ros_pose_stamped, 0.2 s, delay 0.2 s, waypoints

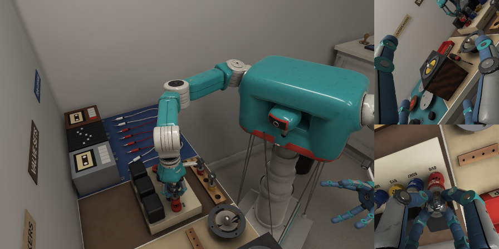R 590 -163 148, 0 0 -100, 100 3 0, 22, tips 0 -17 123, 17 0 123, 0 18 123, -18 0 122. L 376 256 197, 72 -69 -7, -69 -71 -11, 126, tips 0 73 123, 73 0 123, 0 -73 123, -73 0 123. Base. Camera 942 219 783, -61 -53 -59, -63 77 -5
right_pose: {position: {x: 0.5905, y: -0.1630, z: 0.1484}, orientation: {x: -0.697, y: -0.717, z: 0.000, w: 0.003}}
right_gripper: {position: 0.0221}
right_thumb: {thumb_x: 0.0000, thumb_y: -0.0173, thumb_z: 0.1226}
right_index: {index_x: 0.0174, index_y: 0.0000, index_z: 0.1226}
right_middle: {middle_x: 0.0000, middle_y: 0.0182, middle_z: 0.1229}
right_ring: {ring_x: -0.0183, ring_y: 0.0000, ring_z: 0.1222}
left_pose: {position: {x: 0.3764, y: 0.2561, z: 0.1967}, orientation: {x: 0.663, y: -0.310, z: 0.646, w: 0.218}}
left_gripper: {position: 0.1261}
left_thumb: {thumb_x: 0.0000, thumb_y: 0.0727, thumb_z: 0.1231}
left_index: {index_x: 0.0728, index_y: 0.0000, index_z: 0.1231}
left_middle: {middle_x: 0.0000, middle_y: -0.0728, middle_z: 0.1231}
left_ring: {ring_x: -0.0728, ring_y: 0.0000, ring_z: 0.1231}
base: {forward: 0.0000, left: 0.0000, turn_left: 0.000}

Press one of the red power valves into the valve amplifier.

right_pose: {position: {x: 0.5902, y: -0.1624, z: 0.1389}, orientation: {x: -0.703, y: -0.711, z: -0.006, w: 0.003}}
right_gripper: {position: 0.0072}
right_thumb: {thumb_x: 0.0000, thumb_y: 0.0054, thumb_z: 0.1090}
right_index: {index_x: -0.0128, index_y: 0.0000, index_z: 0.1024}
right_middle: {middle_x: 0.0000, middle_y: -0.0140, middle_z: 0.1017}
right_ring: {ring_x: 0.0099, ring_y: 0.0000, ring_z: 0.1050}
left_pose: {position: {x: 0.3761, y: 0.2560, z: 0.1968}, orientation: {x: 0.662, y: -0.310, z: 0.646, w: 0.217}}
base: {forward: -0.0010, left: 0.0000, turn_left: 0.000}
